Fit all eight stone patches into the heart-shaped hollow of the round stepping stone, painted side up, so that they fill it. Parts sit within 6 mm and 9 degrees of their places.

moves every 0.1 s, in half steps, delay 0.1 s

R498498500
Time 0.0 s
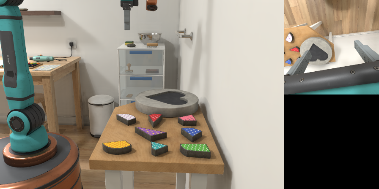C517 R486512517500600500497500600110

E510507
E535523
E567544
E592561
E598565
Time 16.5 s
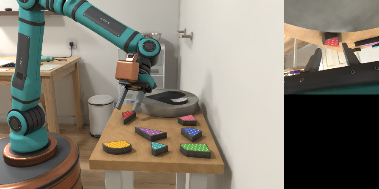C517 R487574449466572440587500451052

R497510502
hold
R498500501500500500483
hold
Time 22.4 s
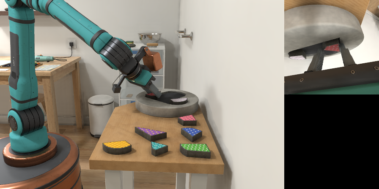C517 R513571482557571541440500580041

hold
hold
R499494502
R497478500
R497462490498506503500
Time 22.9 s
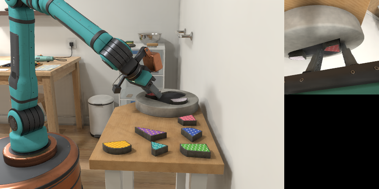C517 R513571482556571542440500580045

R495454446491524516500
R494458396484544528500
R492472353480562540500
R490484333480570546507
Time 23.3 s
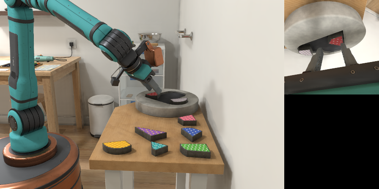C517 R513566478556575536446500584045

R487496328484574552500
R486504327489576555500
R484510329494578556500
R482514334499576554500
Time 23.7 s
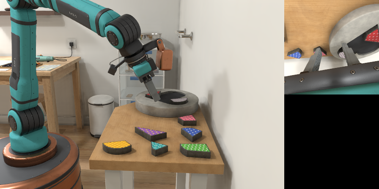C517 R511564451542590509481498598052

R481516350503570550500
R482518369506560544500
R487518405507546533500
R490516434505532524500
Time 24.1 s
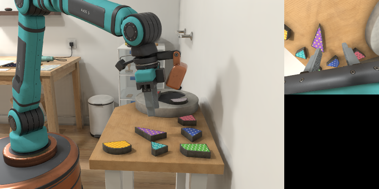C517 R509566425515599498524498597052

R493514464503520514500
R494508481501510508500
R497504493
hold
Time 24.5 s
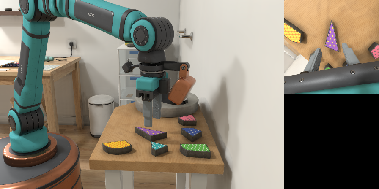C517 R507570413501600500542500591052

hold
R499502503
R498516501
R498534501
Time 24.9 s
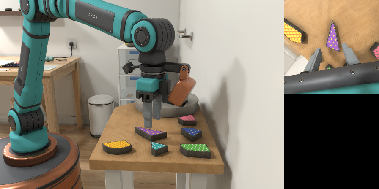C517 R507570413500600500542500591052

R498544501
R498544501
R498534501
R498522501
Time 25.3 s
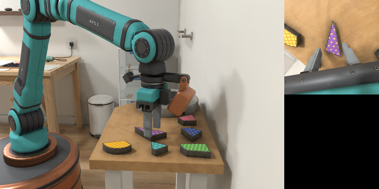C517 R507578413500600500542500591052

hold
R499500503500500500483
hold
hold
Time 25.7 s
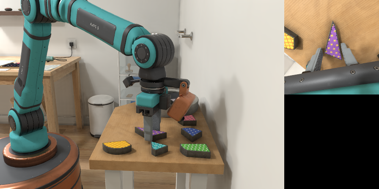C517 R507580413500600500542500591039

hold
R498494501
R498482501
R498466505499496498500
R501450522499474498500
R504442542499448498500
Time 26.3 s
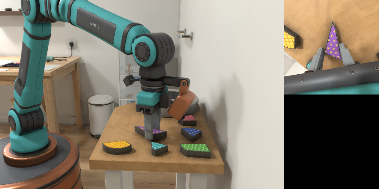C517 R507579413500600500542500591039

R510446565500418500500
R513454578500400500500
R515466587500388500500
R516474589500384500500
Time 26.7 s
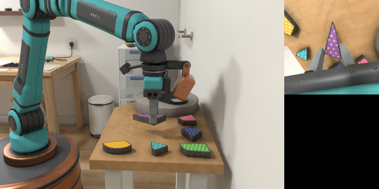C517 R509571420500600500513500599039

R514476590502382500500
R515478590502384501500
R514480589502384501500
R514482589500384500500
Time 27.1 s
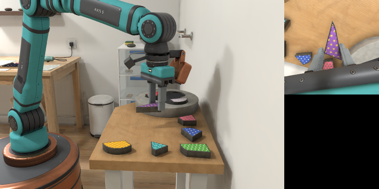C517 R512566436500600500441500581039

R515484589500382500500
R514484590500382500500
R514486591500384500500
R514490589500384500500
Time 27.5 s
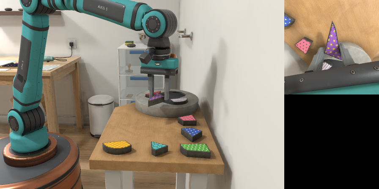C517 R514564449500600500406500535039

R515490589500384500500
R515494585500388500500
R513498575500402500500
R509502560502422501500
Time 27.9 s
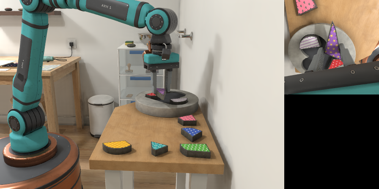C517 R517563465500600500408500461039

R504510540502450501500
R502514524500472500500
R499516510
R499510504
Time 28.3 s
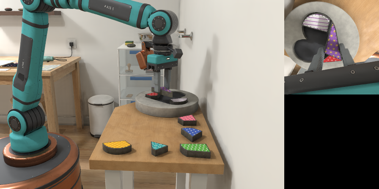C517 R519564473500600500427500432039

R499504501500500500500
hold
hold
hold
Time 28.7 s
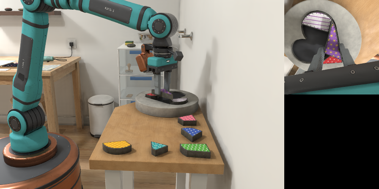C517 R519566473500600500429500430039

hold
R496500501
R494504503
R494510503
R497510503
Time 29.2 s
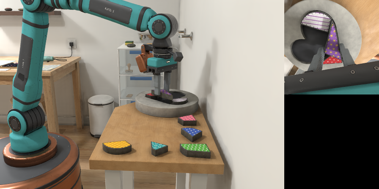C517 R519567473500600500429500430039

R499512501
R499512501
R499512501
R499512501
